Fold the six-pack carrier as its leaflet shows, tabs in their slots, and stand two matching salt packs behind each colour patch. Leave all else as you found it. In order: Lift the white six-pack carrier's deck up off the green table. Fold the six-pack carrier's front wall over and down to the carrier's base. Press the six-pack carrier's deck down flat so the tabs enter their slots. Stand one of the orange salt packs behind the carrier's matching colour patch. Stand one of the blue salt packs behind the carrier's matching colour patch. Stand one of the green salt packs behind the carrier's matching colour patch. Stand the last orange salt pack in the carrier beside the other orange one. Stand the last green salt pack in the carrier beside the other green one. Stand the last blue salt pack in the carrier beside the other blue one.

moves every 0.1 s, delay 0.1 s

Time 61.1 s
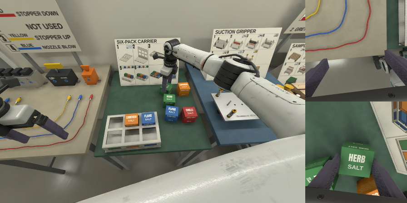C552 R524633383500600500551500586068e562556319 L402605289500600500600500510128e367540223 E485552

hold
hold
R500488500
R499474499
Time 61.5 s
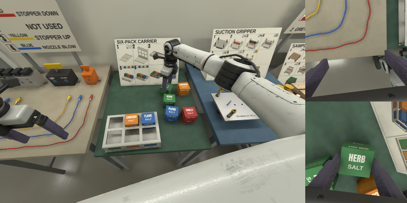C552 R524633383500600500551500586068e562556318 L402605289500600500600501510128e367540223 E485552

R497460498500503501500
R494453496501506501500
R487455489501509501500
R478463479501512502500
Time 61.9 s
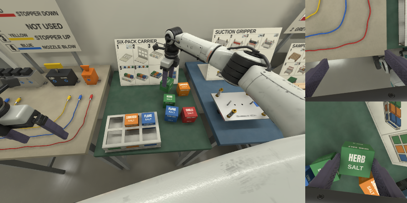C552 R524620382500600500554500584068e566549320 L402605289500600500600500510128e367540223 E485552

R470477472500513502500
R466488468500513502500
R462496466500513502500
R462498466500514502500
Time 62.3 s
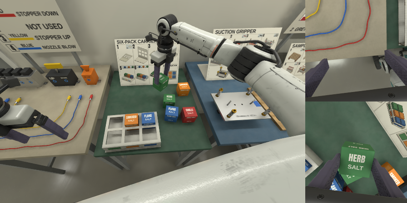C552 R511607371497600503570500572068e569547320 L402605289500600500600500510128e367540223 E485552

R463499466500514503500
R463499466501513503500
R463500466501513502500
R463500466500513502500e479510498
